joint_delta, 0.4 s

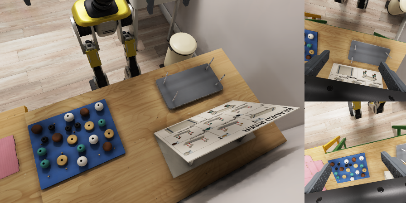R joints 127 49 -76 113 -48 115 -102, 285 -186 393, 0 0 -100, 0 100 0, 110. L joints 136 31 -104 94 -50 99 -119, 386 117 374, 0 0 -100, 0 100 0, 110. Torso joints 432. Base. Camera 785 -156 740, -32 25 -91, 40 91 11

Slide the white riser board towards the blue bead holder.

R503503502504504500503500 L503501502504502500504500 B588501512
